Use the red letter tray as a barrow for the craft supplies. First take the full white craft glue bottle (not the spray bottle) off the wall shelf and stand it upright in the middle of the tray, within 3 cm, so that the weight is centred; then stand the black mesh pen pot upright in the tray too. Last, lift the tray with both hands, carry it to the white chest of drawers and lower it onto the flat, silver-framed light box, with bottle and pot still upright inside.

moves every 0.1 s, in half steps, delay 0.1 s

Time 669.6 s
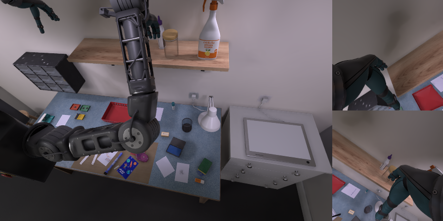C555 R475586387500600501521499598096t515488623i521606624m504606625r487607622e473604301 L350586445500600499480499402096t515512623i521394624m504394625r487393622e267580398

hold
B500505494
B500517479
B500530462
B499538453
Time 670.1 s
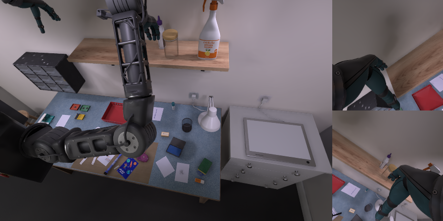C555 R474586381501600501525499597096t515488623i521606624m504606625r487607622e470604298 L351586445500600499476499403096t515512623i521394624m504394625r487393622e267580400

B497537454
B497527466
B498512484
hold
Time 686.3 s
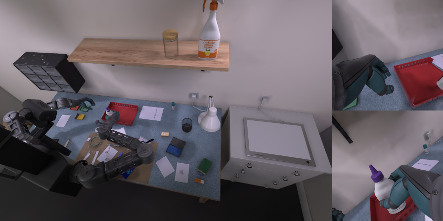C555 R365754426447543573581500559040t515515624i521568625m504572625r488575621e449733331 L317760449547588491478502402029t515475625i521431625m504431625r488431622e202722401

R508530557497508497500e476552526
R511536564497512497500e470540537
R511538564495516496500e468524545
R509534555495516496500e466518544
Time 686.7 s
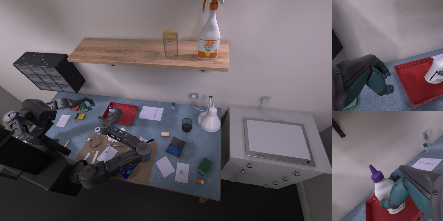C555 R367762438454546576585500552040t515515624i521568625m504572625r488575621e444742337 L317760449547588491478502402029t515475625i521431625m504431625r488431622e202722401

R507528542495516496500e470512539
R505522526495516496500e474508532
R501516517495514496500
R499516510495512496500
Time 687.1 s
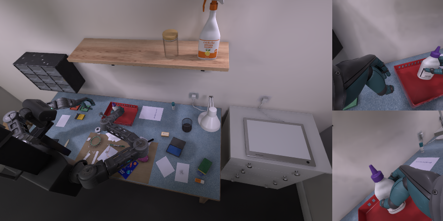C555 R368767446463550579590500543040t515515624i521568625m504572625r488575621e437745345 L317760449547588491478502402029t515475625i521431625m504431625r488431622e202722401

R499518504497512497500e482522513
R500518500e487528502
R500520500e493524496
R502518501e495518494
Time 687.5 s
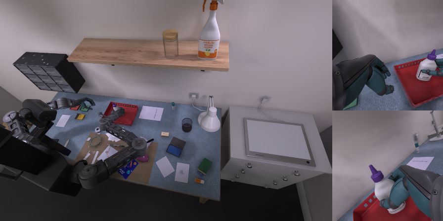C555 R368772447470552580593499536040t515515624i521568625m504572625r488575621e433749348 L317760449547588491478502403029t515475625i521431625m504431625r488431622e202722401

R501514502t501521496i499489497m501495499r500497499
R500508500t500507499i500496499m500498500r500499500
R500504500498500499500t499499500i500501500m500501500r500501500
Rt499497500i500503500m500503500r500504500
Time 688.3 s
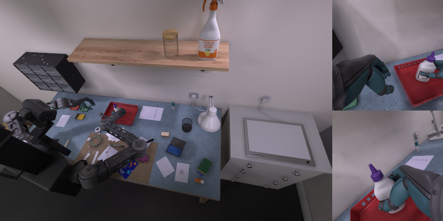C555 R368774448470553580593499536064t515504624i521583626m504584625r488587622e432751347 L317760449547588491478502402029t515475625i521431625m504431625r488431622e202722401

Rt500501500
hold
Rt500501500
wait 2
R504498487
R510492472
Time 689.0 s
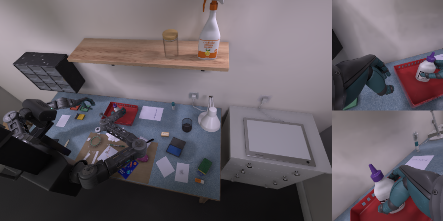C555 R368774448470553580593499536073t515502624i521591626m504591625r488591622e432751347 L317760449547588491478502403029t515475625i521431625m504431625r488431622e202722401

R517488457
R517486449
R516488453e528488469
R516488459t500494500i500506500m500506500r500506500
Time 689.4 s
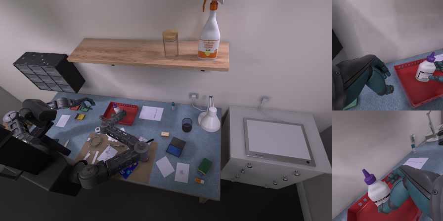C555 R372772439470553580593499536073t515502624i521591626m504591625r488591622e437751342 L317760449547588491478502403029t515475625i521431625m504431625r488431622e202722401

R521486463498500499500t500486499i500512500m500516501r500515500
R531484465497498497500m500514500
R555480468489494495500t500492499i500508499
R583472474482490491500e549444427
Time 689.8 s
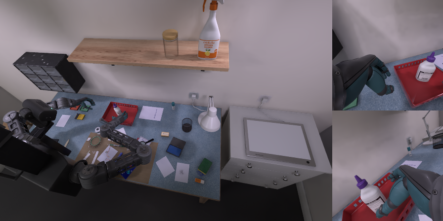C555 R377769431470554579593498536096t515490624i522603625m504604626r487604622e443748334 L317760449547588491478502403029t515475625i521431625m504431625r488431622e202722401

R606468481478488489500r500501500e548434414
R619466485478488489500e540436407
R624468489478490489500e531446409
R625470493480490490500e519454422
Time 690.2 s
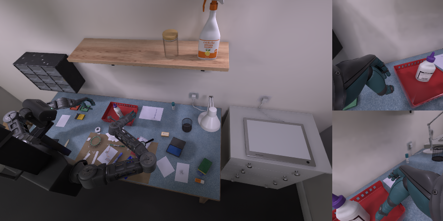C555 R395764427469565569590497543096t515488623i522606624m504606625r487607622e453735316 L317760449547588491478502403029t515475625i521431625m504431625r488431622e202722401

R626472495482490491500
R626474495484490491500
R627480493484492491500
R627484493486494492500
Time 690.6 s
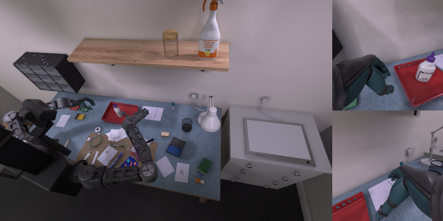C555 R426757425470578555586497551096t515488623i522606624m504606625r487607622e456727301 L317760449547588491478502403029t515475625i521431625m504431625r488431622e202722401

R626484491488494492500
R627488487488492492500
R626492483487494494500
R625494480489494495500e501492496
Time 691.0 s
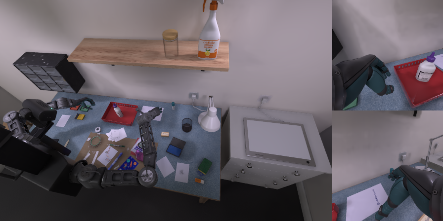C555 R454754423472584545583498556096t515488623i522606624m504606625r487607622e456725295 L317760449547588491478502402029t515475625i521431625m504431625r488431622e202722401

R624500476490494493500e501492498
R625502470490496493500e500496500
R623506465492496493500e502496507
R620508460492496493500
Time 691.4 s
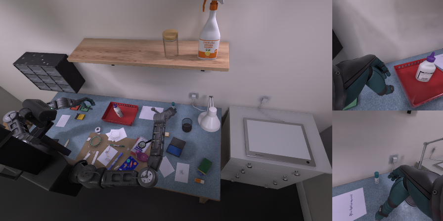C555 R478754418473588538581499559096t515488623i522606624m504606625r487607622e456724295 L317760449547588491478502402029t515475625i521431625m504431625r488431622e202722401

R615510455493496496500
R610512453493496496500
R595514455495498496500
R576512462495498496500
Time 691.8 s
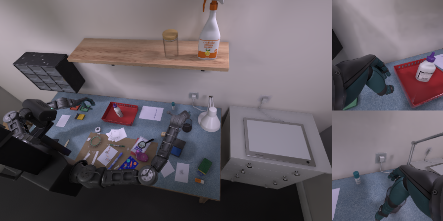C555 R504756409475591532579500562096t515488623i522606624m504606625r487607622e456724298 L317760449547588491478502402029t515475625i521431625m504431625r488431622e202722401

R554510472
R534506483
R515504492
R505502497
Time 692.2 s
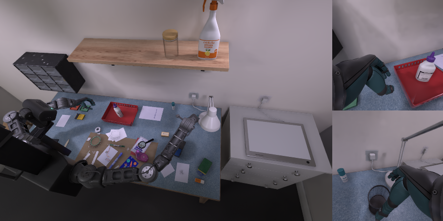C555 R519758402476592529578501563096t515488623i522606624m504606625r487607622e456725301 L317760449547588491478502402029t515475625i521431625m504431625r488431622e202722401

hold
hold
hold
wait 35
R497512503
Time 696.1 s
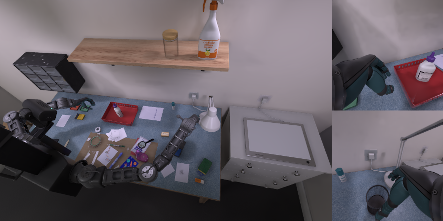C555 R520758401476593529578500563096t515488623i522606624m504606625r487607622e456725301 L317760449547588491478502403029t515475625i521431625m504431625r488431622e202722401

R493526508
R489544516
R486552521
R486552519
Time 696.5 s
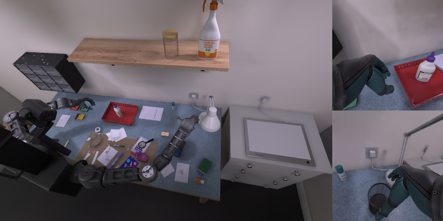C555 R519765404476593529578500563096t515488623i522606624m504606625r487607622e456726302 L317760449547588491478502402029t515475625i521431625m504431625r488431622e202722401

R489542516
R492534512
R493526508e499498502
R497514503e500496500
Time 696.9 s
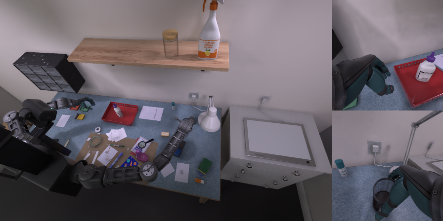C555 R516774407476593529578500563096t515488623i522606624m504606625r487607622e456729303 L317760449547588491478502403029t515475625i521431625m504431625r488431622e202722401

R500504500
hold
Rt500509501i499492501m500494500r500495500
Ri499490501
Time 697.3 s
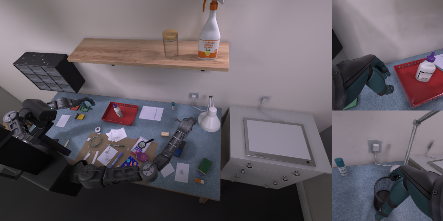C555 R516776407476593529578500563096t515488623i522605624m504606625r487607622e456729303 L317760449547588491478502403029t515475625i521431625m504431625r488431622e202722401

Rt500508501i500491501m500494500r500495500
Rt500506500i500493500m500494500r500495500
Rt500506500i500493500m500494500r500495500
Rt500505500i500493500m500494500r500495500
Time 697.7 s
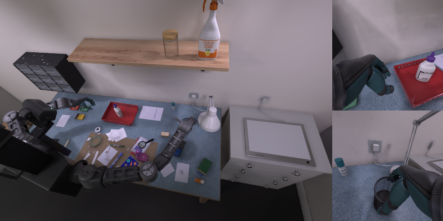C555 R516775407476593529578500563080t515500624i521593625m504597625r488599622e456729303 L317760449547588491478502403029t515475625i521431625m504431625r488431622e202722401

Rt500505500i500493500m500495500r500495500
Rt500501500i500498500m500495500r500495500
Rm500495500r500495500
Rt500506501i500496501m500499501r500491500
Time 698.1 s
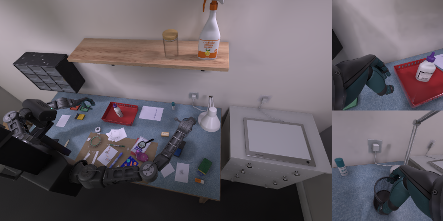C555 R516775407476593529578500563075t515500624i521590625m504591625r488593622e456729303 L317760449547588491478502402029t515475625i521431625m504431625r488431622e202722401

Rt501516501i500491501m500498500
Rt501525500i500486500m500495500
Rt501527498i499484499m500493499
Rr500496500
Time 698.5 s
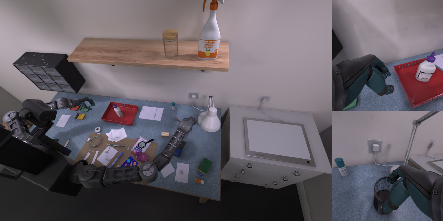C555 R516775407476593529578500563073t515503625i521589625m504592625r488586622e456729303 L317760449547588491478502403029t515475625i521431625m504431625r488431622e202722401

Rt501525498
Ri500483500
Rt501525499
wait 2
R500486500
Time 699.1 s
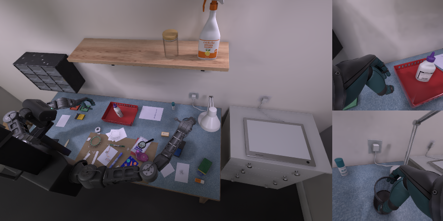C555 R516775407476593529578500563072t515503624i521589625m504591625r487585622e456729303 L317760449547588491478502403029t515475625i521431625m504431625r488431622e202722401

R499472502
R493456504
R484450506500498500500
R477460506
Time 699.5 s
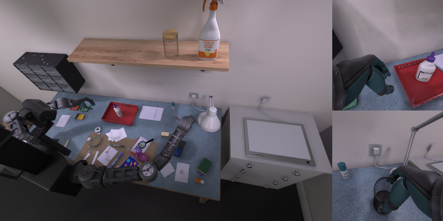C555 R515769408476593529578500563072t515503624i521589625m504591625r487584622e456727303 L317760449547588491478502403029t515475625i521431625m504431625r488431622e202722401

R472474509500498500500
R463480512500498500500i499483499r501500500
R449480516500496500500
R429480523500496500500
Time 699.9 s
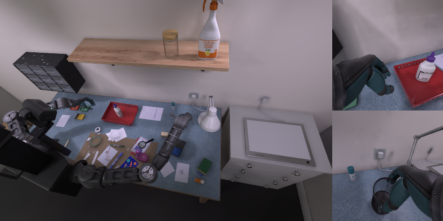C555 R508763410476593529577500564072t514503624i522589625m504591625r488583622e456726301 L317760449547588491478502403029t515475625i521431625m504431625r488431622e202722401

R408482529500496500500
R394486534500494500500
R385490537499494502500r500499500
R382494538499494502500e501492504
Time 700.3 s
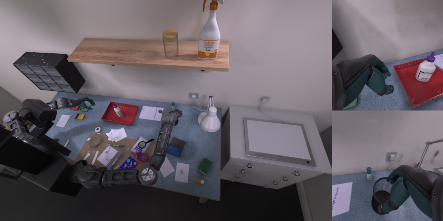C555 R487759416475593528574500567072t514503624i521589625m504591625r488584622e456725298 L317760449547588491478502403029t515475625i521431625m504431625r488431622e202722401

R382498538
R382500538500496500500
R381502538500496500500
R381502538499496502500
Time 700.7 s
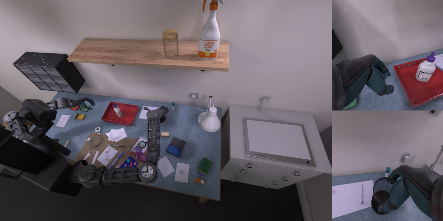C555 R461759424474593527572500569072t514503624i521589625m504591625r488583622e456724301 L317760449547588491478502403029t515475625i521431625m504431625r488431622e202722401

R383504537499494502500
R385504537e493502552
R387502536500496500500e491496558
R399502533
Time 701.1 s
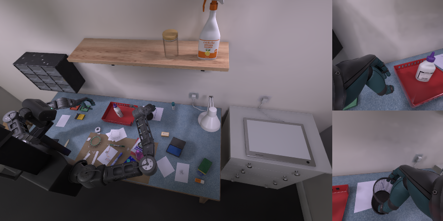C555 R435760431473593526570500571072t514503624i521589625m504591625r488583622e455726311 L317760449547588491478502403029t515475625i521431625m504431625r488431622e202722401

R415504527500496500500
R436500521
R452502515
R456500514
